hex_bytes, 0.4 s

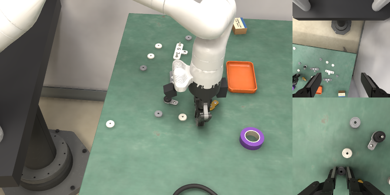R 119 705 571, 0 100 0, -3 0 100, 21. L -113 407 950, 0 100 0, -3 0 100, 85. Camera 730, -2 74 67, 100 3 0

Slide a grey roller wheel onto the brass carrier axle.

74D8CE5F78007FB6FADCC800800800800800800000
